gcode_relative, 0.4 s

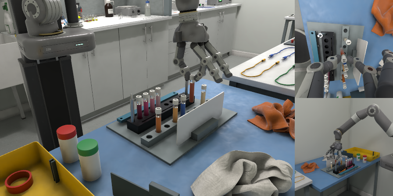R 603 317 153, 14 3 -99, 97 18 15, 13, tips 0 -19 176, 30 114 165, 0 17 178, -30 114 165. Camera 1157 -250 435, -75 51 -42, 57 82 -2

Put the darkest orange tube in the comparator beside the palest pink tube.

G91 G1 X-43.9 Y-58.6 Z0.0 A0.0 B0.0 C0.0 S0.4
M100 (index) 0.0 -9.9 5.7
M100 (ring) 0.0 -9.9 5.7
